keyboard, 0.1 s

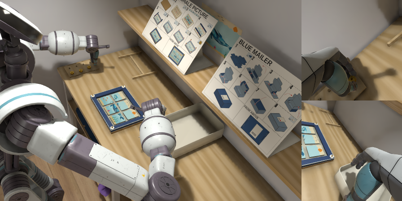R 88 1207 1118, -1 100 0, 41 0 91, 110, tips 22 -7 153, 34 123 155, 9 123 155. L -313 1290 1746, 0 100 0, 28 -1 -96, 15, tips 22 -40 153, 33 -75 154, 9 -76 154. Base. Camera 1342, 4 68 73, 100 -5 0

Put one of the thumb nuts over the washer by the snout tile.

R> x1 L> d5 r3 s5 e2 x15
